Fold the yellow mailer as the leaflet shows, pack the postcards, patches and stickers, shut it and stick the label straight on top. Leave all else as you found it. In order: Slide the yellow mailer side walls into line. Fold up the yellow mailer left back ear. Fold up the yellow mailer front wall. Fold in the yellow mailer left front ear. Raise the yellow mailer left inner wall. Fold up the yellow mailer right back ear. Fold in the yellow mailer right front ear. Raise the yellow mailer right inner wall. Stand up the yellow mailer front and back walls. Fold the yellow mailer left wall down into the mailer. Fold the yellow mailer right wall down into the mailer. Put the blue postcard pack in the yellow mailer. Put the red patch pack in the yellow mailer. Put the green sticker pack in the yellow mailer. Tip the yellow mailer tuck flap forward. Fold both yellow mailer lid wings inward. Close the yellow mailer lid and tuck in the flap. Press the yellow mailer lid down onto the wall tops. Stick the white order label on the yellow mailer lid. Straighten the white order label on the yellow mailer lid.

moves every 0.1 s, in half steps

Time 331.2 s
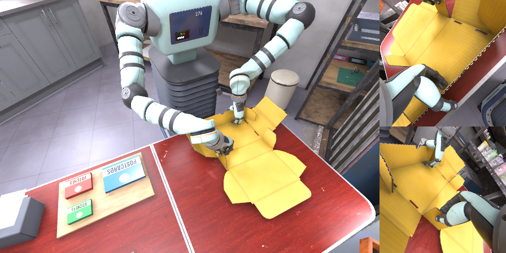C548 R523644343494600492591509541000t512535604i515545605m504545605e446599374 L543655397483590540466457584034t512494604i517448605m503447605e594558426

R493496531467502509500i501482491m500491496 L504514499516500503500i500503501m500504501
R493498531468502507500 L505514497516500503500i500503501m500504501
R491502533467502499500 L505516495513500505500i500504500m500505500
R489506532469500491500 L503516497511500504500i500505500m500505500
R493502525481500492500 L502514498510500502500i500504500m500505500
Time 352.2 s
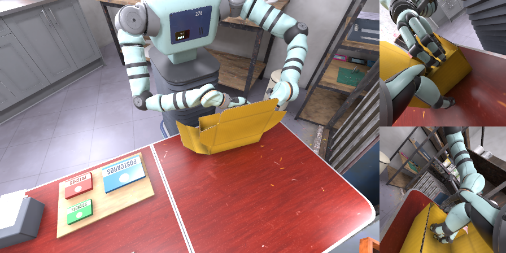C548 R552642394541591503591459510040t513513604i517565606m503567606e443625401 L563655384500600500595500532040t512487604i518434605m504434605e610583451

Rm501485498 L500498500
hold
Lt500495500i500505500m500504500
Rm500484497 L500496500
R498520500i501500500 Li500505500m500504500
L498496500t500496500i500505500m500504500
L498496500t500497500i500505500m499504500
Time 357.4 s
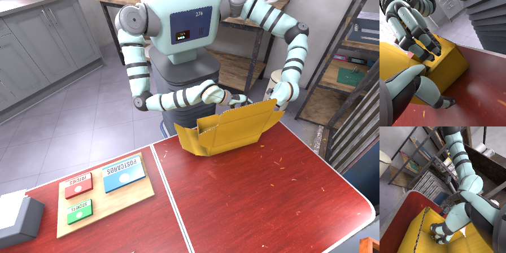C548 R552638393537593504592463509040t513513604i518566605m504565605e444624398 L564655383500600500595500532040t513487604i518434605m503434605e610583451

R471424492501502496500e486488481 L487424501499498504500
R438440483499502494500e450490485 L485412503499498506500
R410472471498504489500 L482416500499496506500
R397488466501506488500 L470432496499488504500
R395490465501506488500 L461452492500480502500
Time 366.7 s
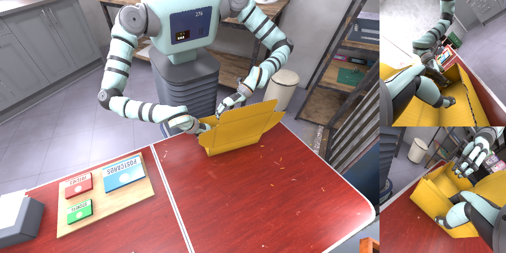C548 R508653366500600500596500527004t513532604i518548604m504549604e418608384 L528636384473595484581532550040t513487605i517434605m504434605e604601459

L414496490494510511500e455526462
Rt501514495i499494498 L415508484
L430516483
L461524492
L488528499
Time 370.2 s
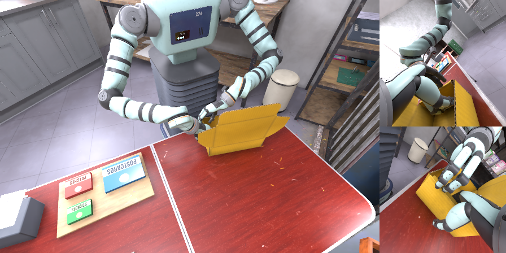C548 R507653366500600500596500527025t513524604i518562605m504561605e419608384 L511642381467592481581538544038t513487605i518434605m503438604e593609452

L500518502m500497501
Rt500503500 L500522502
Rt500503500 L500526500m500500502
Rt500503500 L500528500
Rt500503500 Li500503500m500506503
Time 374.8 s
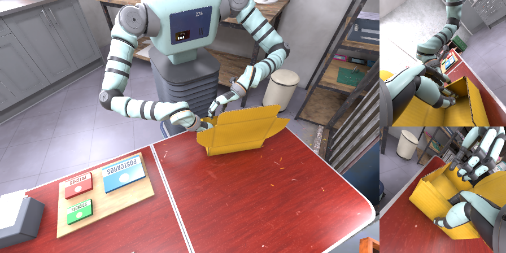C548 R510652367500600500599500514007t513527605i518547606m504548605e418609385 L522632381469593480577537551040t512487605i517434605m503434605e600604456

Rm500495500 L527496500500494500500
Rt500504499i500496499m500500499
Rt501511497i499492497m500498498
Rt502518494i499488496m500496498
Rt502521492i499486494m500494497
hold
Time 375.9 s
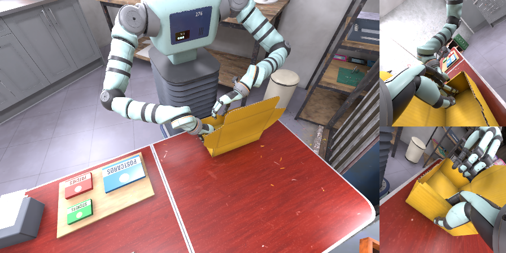C548 R511652364500600500596500528004t512528605i522543605m504547605e422607382 L524632381469593479576537553040t512487605i517434605m503434605e602603458

R506496483498476500500
R503496495500490500500t504521492
L500496502
hold
Ri494487494
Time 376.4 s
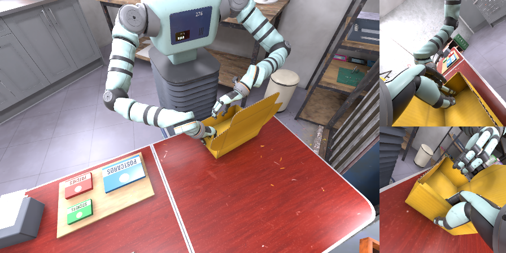C548 R512652361500600500592500538004t513528605i522543605m504547605e425606380 L524632381469593479576537553040t512487605i517434605m503434605e602603458

L500498502
Rt503520493 Lt500499500i500501500
Rt501510497i495494498m500497499 L500486510497502505500t500497500m500501500
Rt500501500i499501500m500499500 L502470521493508515500t501491498i500506499m500503499e512498519
Rt500499500i500502500m500501500 L503460525491508521500t500496500i500502500m500501500e516498528
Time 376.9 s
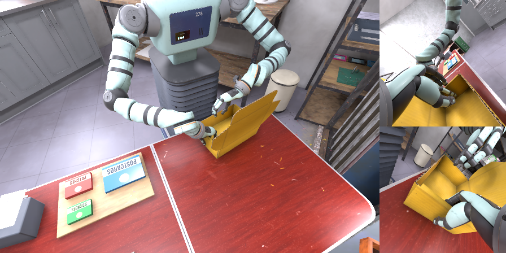C548 R512652361500600500592500538006t513527605i522543606m504547605e425606380 L524629383464591477576542550036t513484604i517436605m503435605e603603460

Rt500499500i501502500m500502500 L507456524491504523500t501490498i500507499m500504499
Rt501499500i501502500m500503500 L511454523491500525500t500503501i500499501m500501501
Rt501498500i501505500m500503500 L519454518491496525500i500498500
R500468502t501493499i499512500m500509500 L524456513493492521500
R500424502t500488499i498516500m500513500 L529460508494486519500
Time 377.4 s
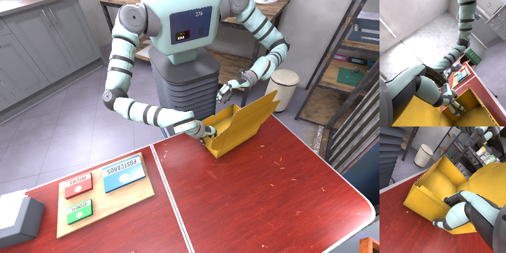C548 R512652361500600500592500538012t513524605i523547605m504551605e425605380 L527618387448580470565560546033t513483605i517438605m503437606e606605471

R488408497500504500500t500485499i497519500m500517500 L534466505496480518500
R473414492500512500500t500483500i497519500m500517500 L536472502499478512500
R456442486500522500500t500482500i498519500m500519500 L539480498500476508500
R441476481500530500500t500482500i497519500m500519500 L542486497503474505500
R433496478500536498500t500482497i498515499m500519499e437496527 L543490499504474501500
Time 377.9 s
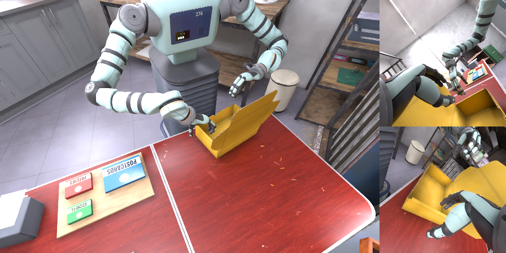C548 R503633358500600499597500523068t513498605i519580606m503579606e413595377 L539611387447573457546567558034t513484605i517437605m503437606e608605481

R431500479500536498500t500484495i499517494m500518495e438498532 L543494499504476499500
R431500479500536500500t500482491i499515492m500517492e440492532 L545500501507476497500e492516529
R431502477500536500500t501484490i500516490m500512492 L544504503509476496500e479528530
R431502477500536500500t499490493i500513491m500510493 L543506507509476494500e478528528
R431500479500536500500t500496496i500508493 L543510509512476492500e480526526
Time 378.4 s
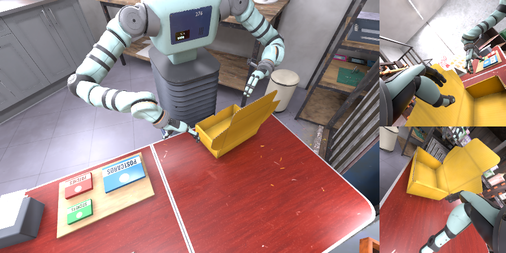C548 R486633351501600499600499492081t514475595i518599600m503601598e396592386 L551611387458577452534562570035t513484605i517437605m503437606e606609490

R431500477500536500500i500505495 L545512512512478492500e481524522
R431500477500536500500 L544512514512480490500e481520521
R431500477500536500500 L544514516515480489500e482516519
R431500479500536500500 L541516517515480489500e484514515
R433500479498536500500 L541516521517482489500e488512516
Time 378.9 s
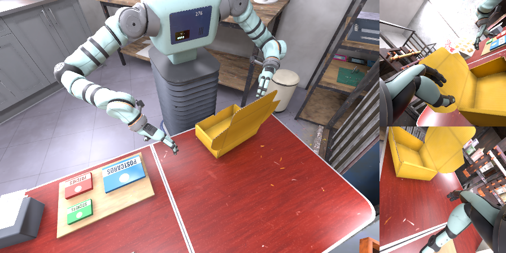C548 R465634344502600499589498455081t513473593i518605594m503606595e384586395 L565616392475586456522549584035t513484605i517437605m503437606e601614496

R433502478498536500500 L540516525517482489500e491510514
R433500478500536500500 L539516529517484489500e493506515
R433500479500538500500 L536518530519486488500e495504515
R431500479500538502500 L536518534521486488500e495500513
R431500479500536502500 L535516536521486488500e497500514
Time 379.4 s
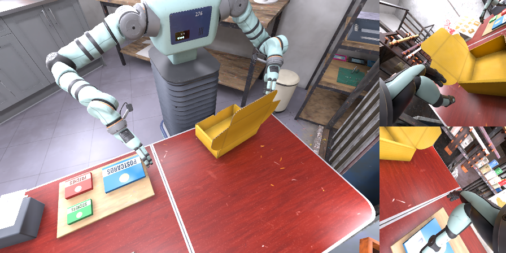C548 R447635336502600499568498427081t513473593i518605594m503606595e376580403 L576622400490595469513532594035t513484605i517437605m503437606e599616501

R431502477498536500500 L533516536519488488500e499500512
R433504478498536500500 L531516535519490490500e506492511
R443520482500530502500 L523510527516492493500e510488508
R460542487500522502500 L510502512507496495500
R477540495500514500500
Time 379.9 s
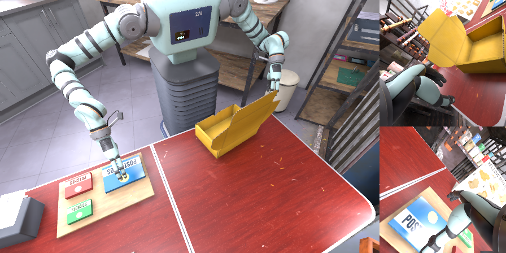C548 R431640330501600498543497410081t513473593i518605594m503606595e374582408 L582625408499598482506518598035t513484605i517437605m503437606e599614505

R492518500 L500498502
R500502502
hold
hold
R500500502
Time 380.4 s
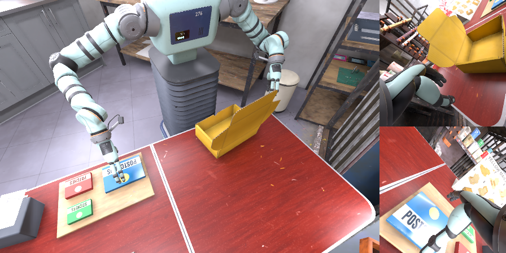C548 R429643330501600498541497409081t513473593i518605594m503606595e374584409 L582626408499598482506518598035t513484605i517437605m503437606e599614505

R500518502
R497536503
R497538503
R500532502
R502528502
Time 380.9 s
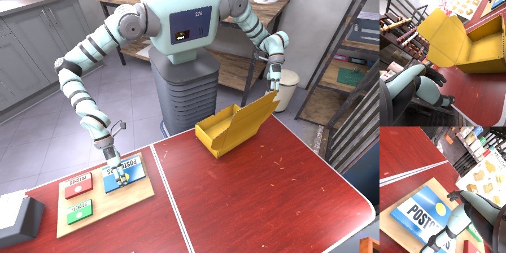C548 R429652330502600498541497409081t513473593i518605594m503606595e376590409 L582626408499598482506518598035t513484605i517437605m503437606e599614505

R500526502
R500514502
hold
hold
Rt499501501i500496503m500498502
Rt499503503i500494504m500495504
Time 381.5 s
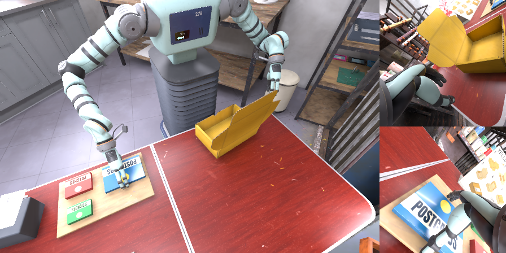C548 R429656330501600498541497409081t513474594i518604595m503605596e377592410 L582626408499598482506518598035t513484605i517437605m503437606e599614505

Rt500503503i500494504
Rt500503503i500494504m500495504
Rt500503501i500495503m500495503
Rt500502501i500500499m500495503
Rt500503501i500501499m500494503
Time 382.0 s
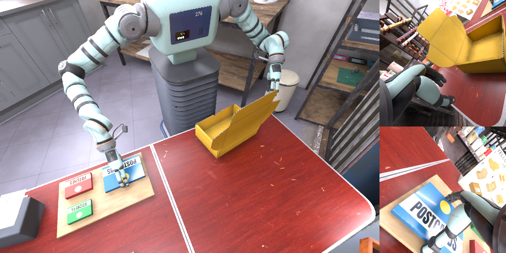C548 R429656330501600498541497409081t513478597i518598599m503598601e377592410 L582626408499598482506518598035t513484605i517437605m503437606e599614505

Rt500504503m500495503
Ri500502500m500500499
Rt500503501i500499500m500498500
Rt500507502i500495502m500496501
Rt501512504i500491503m500493502
Rt501512504i500492503m500492502
Rt500513504m500491502
hold
Rt500512504
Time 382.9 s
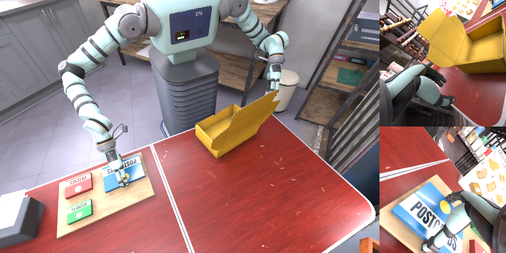C548 R429656330501600498541497409081t513483599i518597599m503596602e377592410 L582626408499598482506518598035t513484605i517437605m503437606e599614505

R502492502i500493503
R507458506
R512424509
R523416515
R528428520
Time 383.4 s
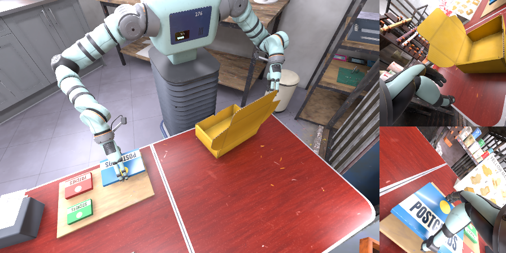C548 R432643332501600498541497409081t513483599i518597599m503596602e374585409 L582626408499598482506518598035t513484605i517437605m503437606e599614505

R519456514
hold
hold
hold
R544494514500496500500
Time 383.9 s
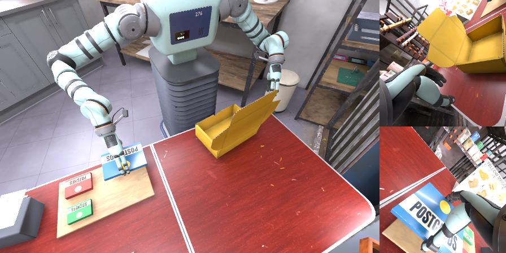C548 R434638333501600498541497409081t513483599i518597599m503596602e373582409 L582626408499598482506518598035t513484605i517437605m503437606e599614505

R589490523500492500500e530544474
R605490527500492500500t499510503e540552466
R605490527500492500500
R603490526500492500500
R602490528500492500500
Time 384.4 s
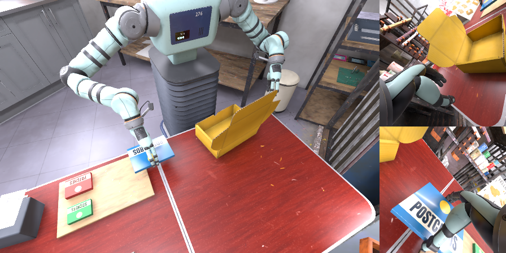C548 R461637341501600498548498412081t513483599i518597599m503596602e385594399 L582626408499598482506518598035t513484605i517437605m503437606e599614505

R602490528498490498500
R602490528498490498500
R602492530500492500500
R601492534500494500500
R598494539500496498500
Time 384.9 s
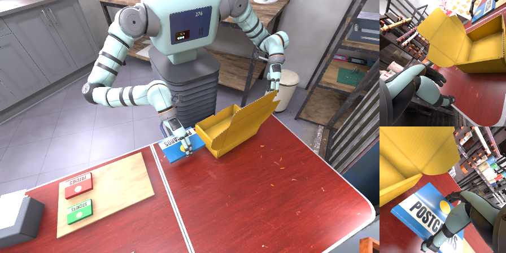C548 R489636349501600497554497416081t513483599i518597599m503596602e405606390 L582626408499598482506518598035t513484605i517437605m503437606e599614505

R594496547500496498500
R591496552t498510503m501490502
R588496558
R588498558
R590498558
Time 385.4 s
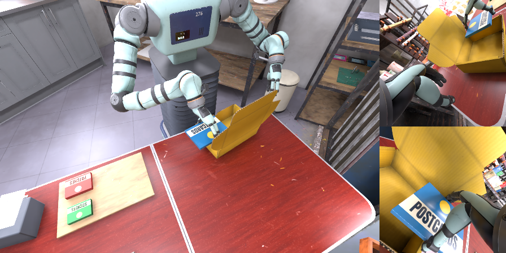C548 R514636364502600497555497417081t513483599i518597599m504596602e429615388 L583626408499598482506518598035t513484605i517437605m503437606e599614505

R588498558
R582502556
R562526544
R539554527e523504509
R516568514e500502502
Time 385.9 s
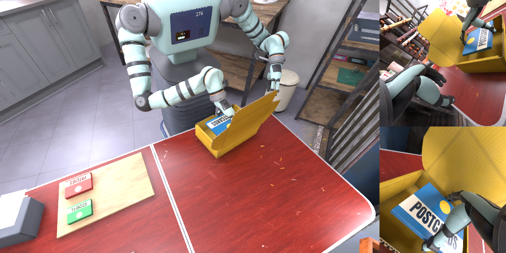C548 R533641376501600498555497417081t512483599i518597599m504596602e448620393 L583626408499598482506518598035t513484605i517437605m503437606e599614505

R500570502t500509503i499493503
R496558499
R496540499
R496520501
R496504501
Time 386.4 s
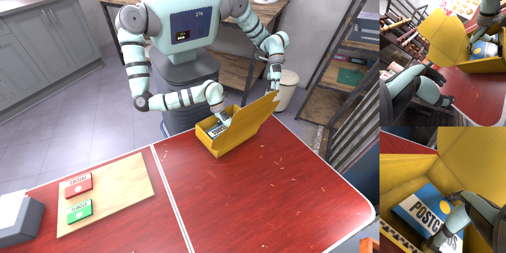C548 R534656377502600497556497417081t513483599i518597600m504596602e445621394 L583626408499598482506518598035t513484605i517437605m503437606e599614505

hold
hold
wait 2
R496496499
hold
hold
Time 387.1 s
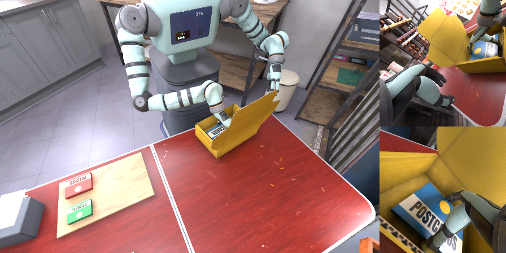C548 R534657377502600498556497417081t513483599i518597600m504596602e445621394 L583626408499598482506518598035t513484605i517437605m503437606e599614505

hold
Rt499504501i500497501m500495501
Rt501500500i500500501m500500501
Rt500499499i500501499m500501499
Rt497498499i500501499m500501499
Rt499497499i500502498m500502498
Rt499497499i500503498m500503498
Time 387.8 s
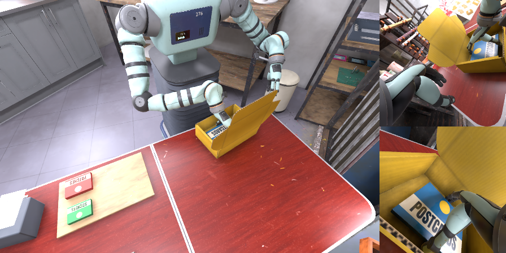C548 R534657377502600498556497417081t512480598i518599598m504598601e445621394 L583626408499598482506518598035t513484605i517437605m503437606e599614505

Rt499497498m500503498
Ri500501499m500503497
Rm500502498
Rt501499499
R498474502i500501500
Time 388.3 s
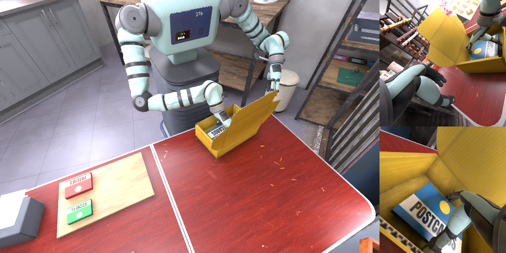C548 R534656377502600498556497417081t512477596i518601597m504602598e445621394 L583626408499598482506518598035t513484605i517437605m503437606e599614505

R498430502e510492490
R491406496e509488486
R474408486e499488485
R451432471e473486482
R426466455
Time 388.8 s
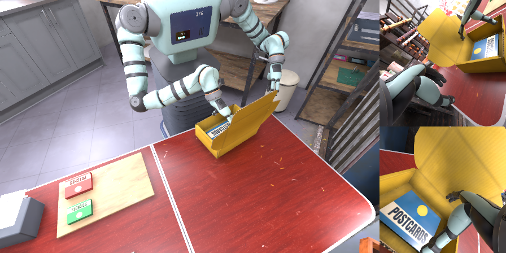C548 R526636372502600497556497417081t513477596i518602597m504602598e443618391 L583626408499598482506518598035t513484605i517437605m503437606e599614505

R411488446
R408496443
R408496443
R407496445
R407496447
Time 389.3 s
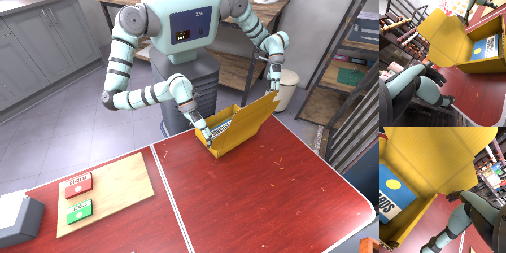C548 R502635356502600498556497417081t513477596i518602597m504602598e418612388 L583626408499598482506518598035t513484605i517437605m503437606e599614505

R406496451
R403498455500502502500
R400502460500504502500
R399504466500504500500
R398502470500504500500
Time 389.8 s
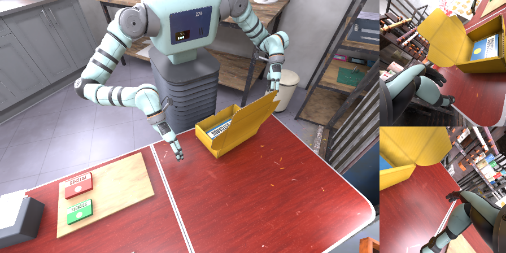C548 R475636343502600498554497416081t513477596i518602597m504602598e395601393 L582626408499598482506518598035t513484605i517437605m503437606e599614505

R398502472500506500500
R398504472
R398504472500504502500
R398504472500506502500
R400504470500506500500
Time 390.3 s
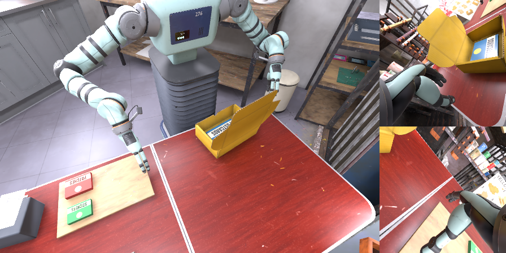C548 R447638334502600498550497413081t513477596i518602597m504602598e379588402 L582626408499598482506518598035t513484605i517437605m503437606e599614505

R400504470500504500500
R398504472500504502500
R398504472500506502500
R398504472
R400502472498504500500
